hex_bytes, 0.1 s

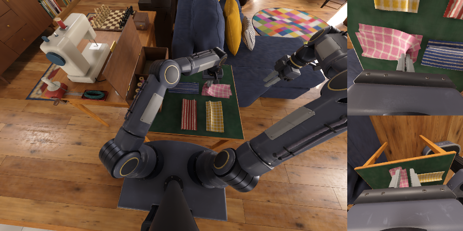R 491 473 421, -20 98 3, -17 0 -98, 26. L 235 604 518, 11 99 9, -99 10 7, 2. Base. Head 6 64. Camera 656, 0 90 43, 100 0 0

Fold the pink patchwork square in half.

800800800800800800C417FE8017F38027F57EFF96800800800800800
